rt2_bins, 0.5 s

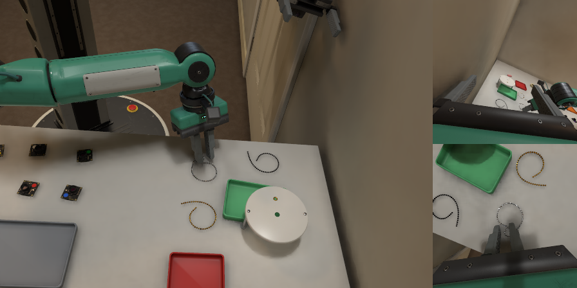R 608 14 823, 34 -5 -94, -15 -99 0, 17. L 578 312 1038, 79 -60 -7, -57 -78 25, 110. Camera 969 -333 1467, -44 46 -77, 63 77 10

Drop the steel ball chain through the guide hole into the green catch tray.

0 128 128 121 128 128 128 215 128 128 128 128 128 128 0
